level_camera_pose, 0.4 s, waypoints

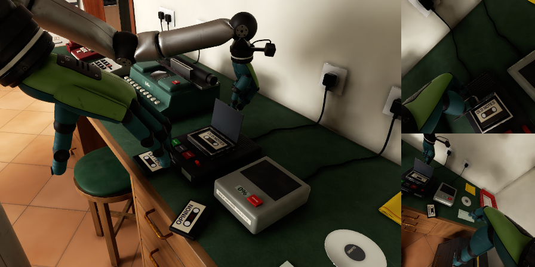R -104 222 289, 0 100 0, 95 0 33, 96, tips 15 -12 123, 21 106 124, 4 106 125, -13 107 122, -28 104 102. L 106 410 770, -44 84 -31, -70 -54 -47, 0, tips 14 -38 124, 16 -54 126, 6 -45 62, -10 -43 56, -22 -41 51. Camera 548, 1 54 84, 100 -2 0
R474555322500600500595500533096t500500500i500500500m500500500r500500500l500500500 L527602442456584469430446453000t500500500i500500500m500500500r500500500l500500500

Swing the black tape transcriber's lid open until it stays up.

L527603443456585470430447453004t501506500i499493500m500501504r500502504l500500502
